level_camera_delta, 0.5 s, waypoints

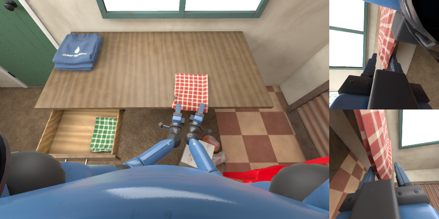R 230 798 436, 37 13 92, 5 -99 12, 57. L 84 784 431, 16 18 97, -3 98 -17, 42. Base. Camera 1595, 0 88 47, 100 0 0

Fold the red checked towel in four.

R498495492501500500481 L500500500500500500500 B500500500
